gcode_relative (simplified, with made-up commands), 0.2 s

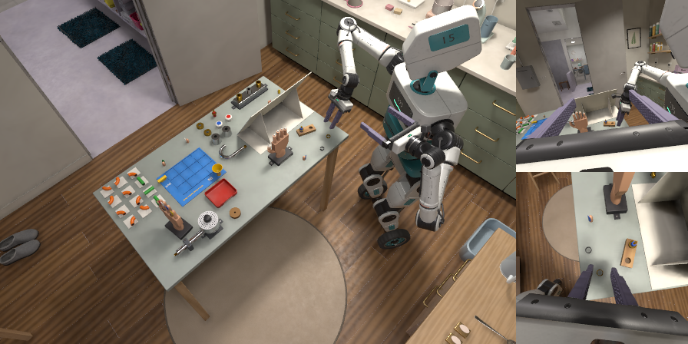R 387 -168 113, 33 10 -94, 30 -96 0, 42. L 326 146 472, 38 -92 -11, -92 -38 -2, 128. Base. Camera 871 992 1526, -4 -56 -83, -98 18 -7

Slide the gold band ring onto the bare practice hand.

T1 G91 G1 X-1.3 Y1.1 Z-30.0 A0.2 B0.5 C0.3 S42.0
